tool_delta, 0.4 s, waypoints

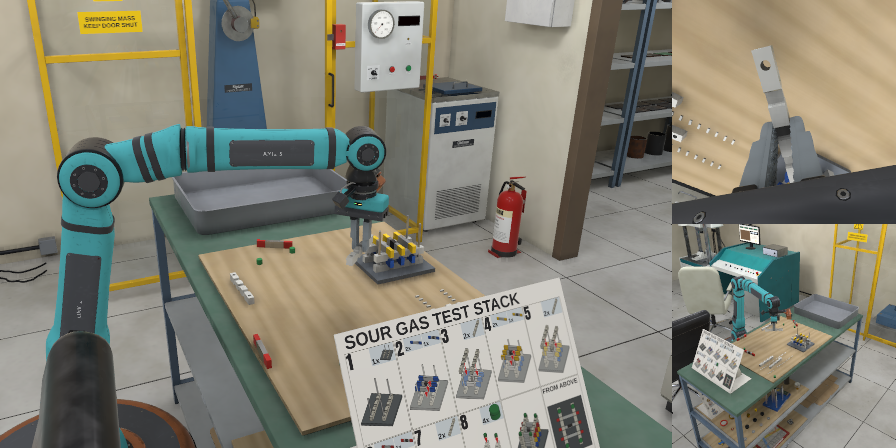R 60 593 1277, 0 100 -1, -93 0 37, 13. Base. Camera 758, 0 39 92, 100 -1 0

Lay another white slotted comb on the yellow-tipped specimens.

R375475492500500557487 B500500500
